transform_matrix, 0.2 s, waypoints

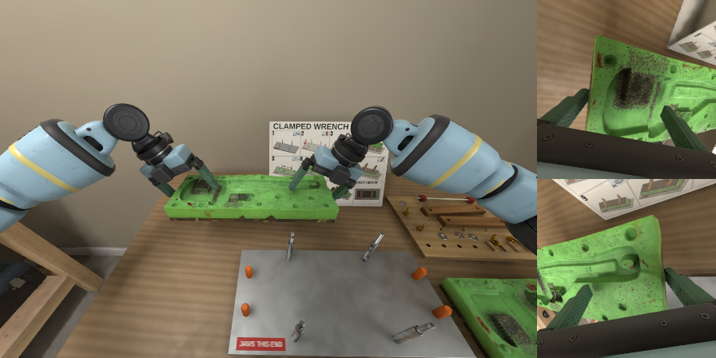R 537 -117 176, 0 42 -91, -2 -91 -42, 110. L 539 196 178, 0 -41 -91, 1 -91 41, 110. Base. Head 0 40. Camera 196 0 512, 76 0 -64, 0 -100 0
right matrix: 1.000 -0.020 0.002 0.537 -0.019 -0.909 0.416 -0.117 -0.006 -0.416 -0.909 0.176; gripper: 0.110
left matrix: 1.000 0.007 0.000 0.539 0.006 -0.914 -0.406 0.196 -0.003 0.406 -0.914 0.178; gripper: 0.110
base: 0.000 0.000 0.000
head: 0.001 0.700

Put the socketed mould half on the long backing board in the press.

right matrix: 1.000 -0.009 0.006 0.520 -0.011 -0.879 0.476 -0.118 0.001 -0.476 -0.879 0.202
left matrix: 1.000 -0.011 0.004 0.522 -0.008 -0.885 -0.466 0.162 0.009 0.466 -0.885 0.203
